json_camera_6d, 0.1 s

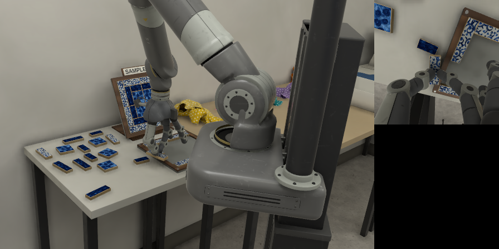R -96 77 1409, -6 92 38, 57 -28 77, 2, tips 0 -15 176, 30 108 170, 0 10 178, -30 108 170. Base. Camera 1482, 6 -92 -39
{"arm": {"position": [-0.096, 0.077, 1.409], "rotation": [-0.821, -0.264, 0.506, 0.567, -0.281, 0.774], "gripper": 0.002, "thumb": [0.000, -0.015, 0.176], "index": [0.030, 0.108, 0.170], "middle": [0.000, 0.010, 0.178], "ring": [-0.030, 0.108, 0.170]}, "base": [0.000, 0.000, 0.000]}

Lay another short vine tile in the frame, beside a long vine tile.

{"arm": {"position": [-0.063, 0.074, 1.426], "rotation": [-0.686, -0.319, 0.654, 0.725, -0.229, 0.649], "gripper": 0.000, "thumb": [0.000, -0.012, 0.174], "index": [0.030, 0.108, 0.170], "middle": [0.000, 0.004, 0.176], "ring": [-0.030, 0.108, 0.170]}, "base": [0.000, 0.000, 0.000]}
